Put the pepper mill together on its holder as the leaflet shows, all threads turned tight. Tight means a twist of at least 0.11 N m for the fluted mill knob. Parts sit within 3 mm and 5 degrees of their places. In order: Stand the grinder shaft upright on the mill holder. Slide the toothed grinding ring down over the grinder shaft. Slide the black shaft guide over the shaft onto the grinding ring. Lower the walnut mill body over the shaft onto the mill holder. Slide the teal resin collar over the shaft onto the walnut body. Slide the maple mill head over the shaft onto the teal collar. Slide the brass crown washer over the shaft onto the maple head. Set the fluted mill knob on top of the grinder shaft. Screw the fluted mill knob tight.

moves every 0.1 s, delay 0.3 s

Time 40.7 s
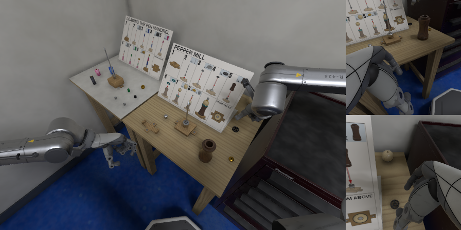C550 R578624356477593528592511538028t515520622i516581624m506547580r489544571e638544298 L456639314532588464425500434027t515479622i517419623m507453580r489457571e352563270

R502499500501499497500
R500499499
hold
hold
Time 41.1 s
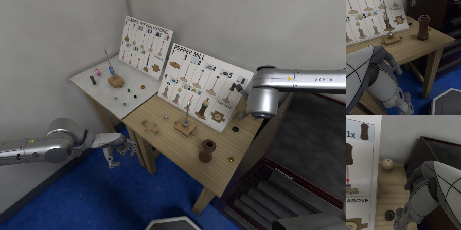C550 R580624357487595529590500543028t515520622i516581624m506547580r489544571e637544301 L456639314532588464425500434027t515479622i517419623m507453580r489457571e352563270

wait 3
R500499500
hold
hold
R499511498501500500500
R499525497
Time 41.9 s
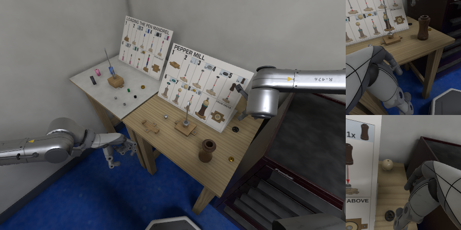C550 R580624357486595529590500543028t515520622i516581624m506547580r489544571e637544301 L456639314532588464425500434027t515479622i517419623m507453580r489457571e352563270

R499534496501500501500
R500537496502500501500
R500532497
R499523498
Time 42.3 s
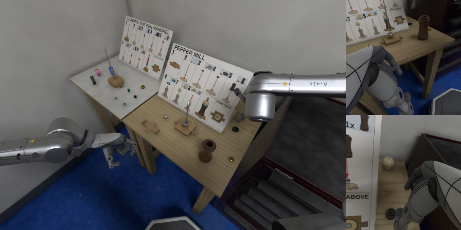C550 R580631357486594530590500543028t515520622i516581624m506547580r489544571e636550303 L456639314532588464425500434027t515479622i517419623m507453580r489457571e352563270

R500513498
hold
hold
hold
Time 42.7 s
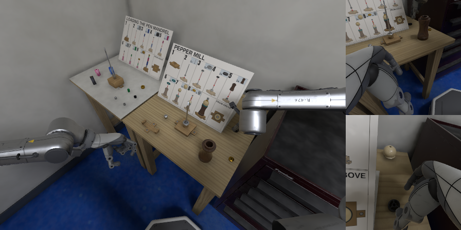C550 R579644356485594531590500543028t515520622i516581624m506547580r489544571e634557304 L456639314532588464425500434027t515479622i517419623m507453580r489457571e352563270

R498506503
R497514506
R497515505
R497513503
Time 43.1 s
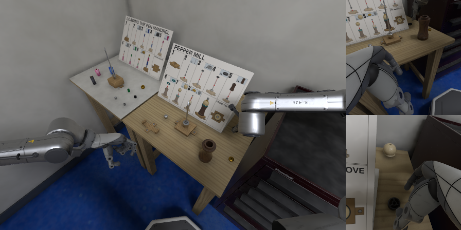C550 R579646357485594531590500543028t515520622i516581624m506547580r489544571e634558304 L456639314532588464425500434027t515479622i517419623m507453580r489457571e352563270

R499509502
R499506501
R499503501
hold
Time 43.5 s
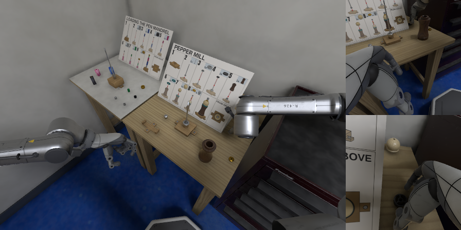C550 R578652359486594531590500543028t515520622i516581624m506547580r489544571e632563306 L456639314532588464425500434027t515479622i517419623m507453580r489457571e352563270

R500499499
Rt500502500i500498500
Rt501505500i501494500
hold
Rt501505500i501494500
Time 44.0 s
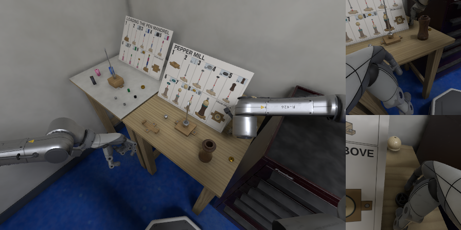C550 R578653359485594531590500543028t515520622i516581624m506547580r489544571e631563306 L456639314532588464425500434027t515479622i517419623m507453580r489457571e352563270

Rt501504500i501494500
Rt501504500i501494500
Rt501505500i501494500
Rt501505500i500494500
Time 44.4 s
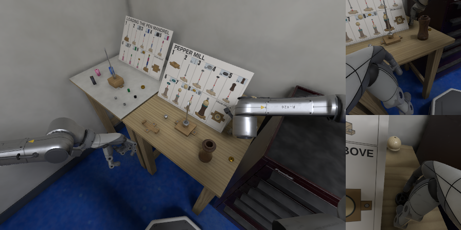C550 R578653359485594531590500543018t516526622i518573624m507547580r489544571e631563306 L456639314532588464425500434027t515479622i517419623m507453580r489457571e352563270

Rt501505500i500495500
Rt500502499i500497498
Rt500506498i501494497m500500498r500500498
Rt501509497i502491495m500500496r500500497
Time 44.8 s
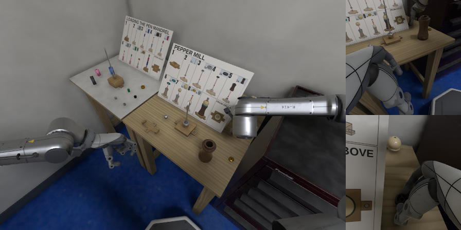C550 R578653359486594531590500543012t516529623i518569625m507547580r489544571e631563306 L456639314532588464425500434027t515479622i517419623m507453580r489457571e352563270

Rt501510497i502490496r500500497
Rt501510497m500500497r500500497
Rt501509498i501491497m500500497r500500497
Rt500506499i500494498m500500497r500500497
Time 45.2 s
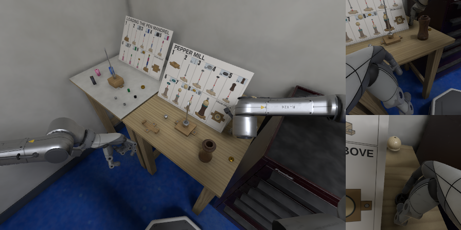C550 R578653359485594531590500543013t516529623i519569624m507547576r489544568e631563306 L456639314532588464425500434027t515479622i517419623m507453580r489457571e352563270

Rt500505499i500495498m500500497r500501497
Rm500500497
R500495499
R500490499r500501499
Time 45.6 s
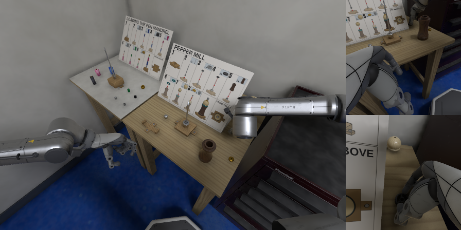C550 R578653359485594531590500543013t516529623i518569624m507547573r489544565e631563306 L456639314532588464425500434027t515479622i517419623m507453580r489457571e352563270

R499486499
R498481498
R495470496
R490461493500498500500
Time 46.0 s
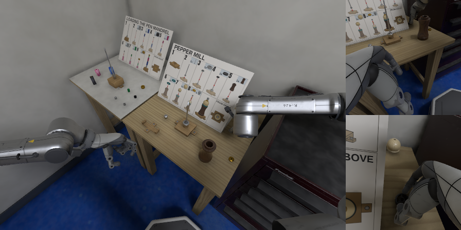C550 R578649359485594531590500543013t516529623i518569624m507547571r489545563e632561306 L456639314532588464425500434027t515479622i517419623m507453580r489457571e352563270

R479461488499496500500t500506498
R469464484499495500500t500507498i501493497
R461469486499493499500t500507498m500501499r500500499e481492522
R456473492499492499500t500508497i501491496m500501498r500501498
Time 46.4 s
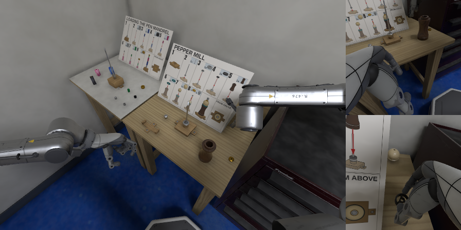C550 R573634356484594531589500545013t516529623i518569624m507547571r489546563e633554306 L456639314532588464425500434027t515479622i517419623m507453580r489457571e352563270

R454474500500491500500t500509497i502491496
R454474506500490501500t500510497i502490496m500500498
R455474509500489501500t500509498i502491497r500500499
R456473511500489501500t500508498i501492497
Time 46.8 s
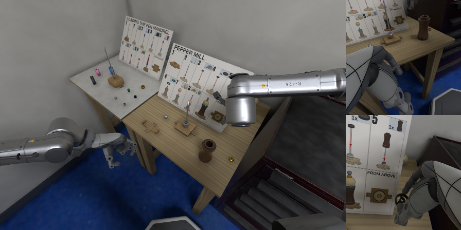C550 R554622353482594528583499555013t516529622i518569624m507548569r489546561e623551317 L456639314532588464425500434027t515479622i517419623m507453580r489457571e353563270

R457471511500490500500t500507498i501493497
R458471511501490500500t500506498i501494497m500500501r500500501
R461473511501491501500t500507498i501493497
R466478509500492501500t500508498i501492497
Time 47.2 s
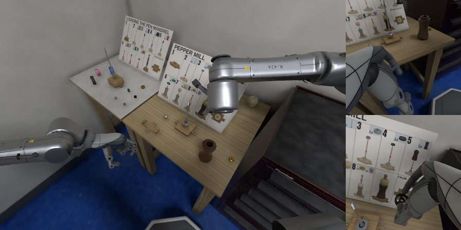C550 R535610358477594525574500568013t516529623i518569624m507548568r489546560e611547327 L456639314532588464425500434027t515479622i517419623m507453580r489457571e353563270

R474491506500494501500t500509497i501491496m500500499r500500499
R483504504501496501500t500510497
R492506502t500509497
R499502500500499501500t500506498i501494497
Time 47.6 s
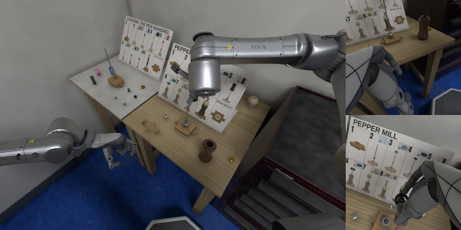C550 R519602362474594522565500576013t516529623i518569624m507548569r489546561e601544333 L456639314532588464425500434027t515479622i517419623m507453580r489457571e353563270

Rt500505499i501495498m500500501r500500501
Rt500505499m500500502r500499502
Rt500505499m500500503
Rt500505498r500499502
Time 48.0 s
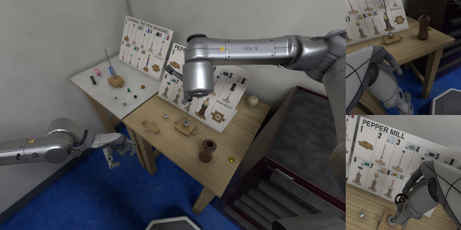C550 R517603363473594522564500577013t516529622i518569624m507548568r489546560e599545333 L456639314532588464425500434027t515479622i517419623m507453580r489457571e353563270

Rt500505498
Rt500505498
Rt500505499
Rt500505499
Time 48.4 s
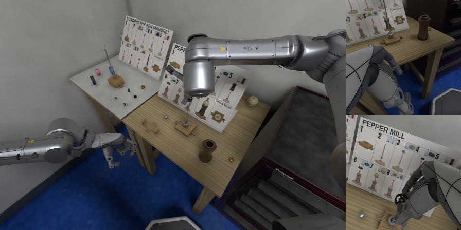C550 R517603363473594522563500577013t516529622i518569624m507548571r489545563e599545333 L456639314532588464425500434027t515479622i517419623m507453580r489457571e353563270

Rt500505499
Rt500505499
R501502499t500505499
R501508499t500505499
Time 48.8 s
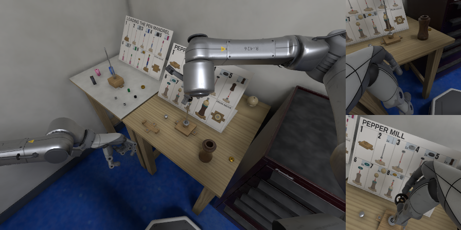C550 R517603363473594522563500577013t516529622i518569624m507548571r489545563e599545333 L456639314532588464425500434027t515479622i517419623m507453580r489457571e353563270

R501512499t500505499
R501513499t500505499
R501518499t499505499
R501526499t499505499
R501531499t499505498
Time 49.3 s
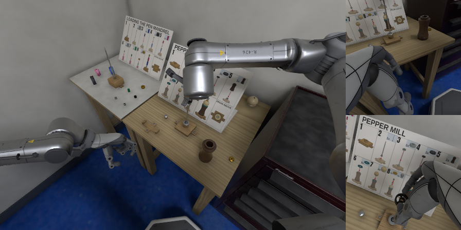C550 R517607363473594522563500577013t516529623i518569624m507548571r489545563e599548333 L456639314532588464425500434027t515479622i517419623m507453580r489457571e353563270

R501533499t499505498
R501534499t499506498i501494498
R501534499t499507498i501493497m500500499r500501499
R501533498t499508498i501492497m500500498r500501498
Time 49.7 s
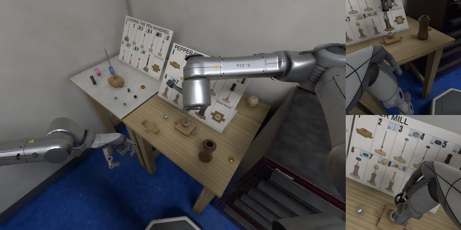C550 R517619363473594522563500577013t516529622i518569624m507548571r489545563e598556333 L456639314532588464425500434027t515479622i517419623m507453580r489457571e353563270

R501531499t499509498i501491497
R501525499t499508498i501492497m500500498
R501518499t500509498i502491497
R501510499t499508498i501492497r500501499
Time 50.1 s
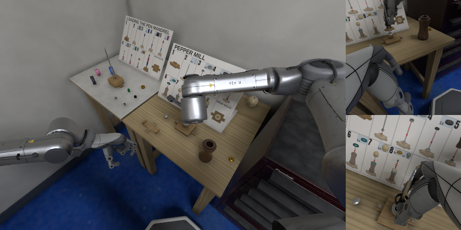C550 R517635363473594522563500577013t516529622i518569624m507548569r489546562e597565332 L456639314532588464425500434027t515479622i517419623m507453580r489457571e353563270

Rt499505499i501495498
Rt499505499m500500502r500500501
Rt499505499r500499502
Rt499505498m500500502
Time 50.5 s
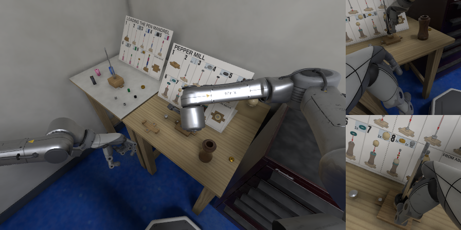C550 R517642363473594522563500577013t516529623i518569624m507548568r489547561e596568332 L456639314532588464425500434027t515479622i517419623m507453580r489457571e353563270

Rt499503499i500498499m501500500
Rt500501500i499500500m500500499r500501498
Rt500499500i500501500
hold
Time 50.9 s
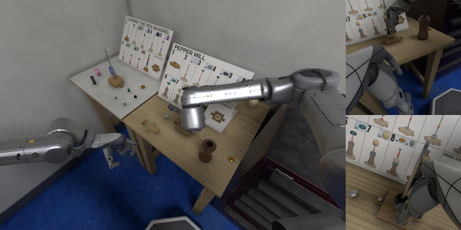C550 R517642363473594522563500577013t516529623i518569624m507548570r489546562e596568332 L456639314532588464425500434027t515479622i517419623m507453580r489457571e353563270

Rt500498500i500502500m500500499
Rt500497500i500504500m500499502r500499502
Rt499495500i499507500m500499506r500497506
Rt499492499i499509499m500498508r500497507
Ri499508499m500500507r500498507
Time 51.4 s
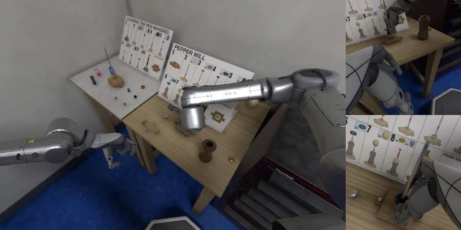C550 R517642363473594522564500577015t516528623i518570624m507548569r489547560e596568332 L456639314532588464425500434027t515479622i517419623m507453580r489457571e353563270

Rt499496500m500500505r500499505
Rt500499500m500501503r500500504
Rm500500502
R502495498
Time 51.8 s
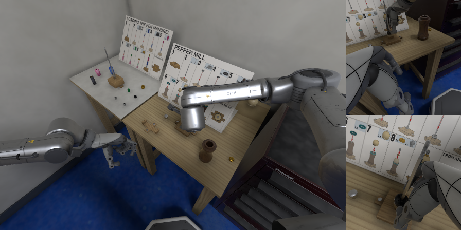C550 R517642363473594522564500577027t515520622i517580623m507547577r489544568e596568332 L456639314532588464425500434027t515479622i517419623m507453580r489457571e353563270

R504487496m500500501
R506480494
R508475493
R508474494
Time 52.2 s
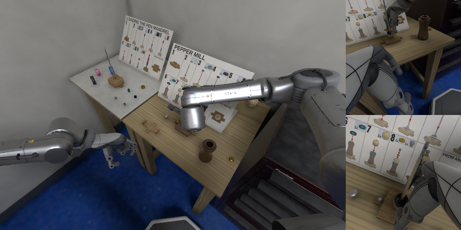C550 R518640363473594522564500577028t515520622i517581623m507547580r489544571e597567332 L456639314532588464425500434027t515479622i517419623m507453580r489457571e353563270

R506478495
R504486496
hold
hold
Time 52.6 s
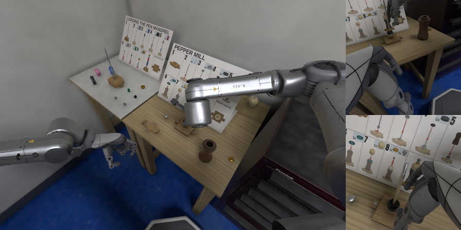C550 R521630360473594522564500577028t515520622i517581623m507547580r489544571e601560331 L456639314532588464425500434027t515479622i517419623m507453580r489457571e353563270

hold
Rt500500501i500501502m500500501
Rt499495506i501508508m499501512
Rt496485512i503520512m498514536
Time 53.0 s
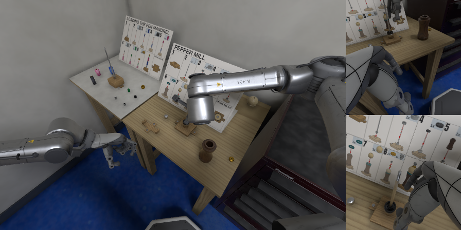C550 R521628360473594522563500577028t515520622i517581623m507547580r489544571e601559331 L456639314532588464425500434027t515479622i517419623m507453580r489457571e353563270

Rt495475510i504526509m499546551
Rt496477505i507518504m501560541
Ri506507500m502546518
Rt499494499i505504499m502527502
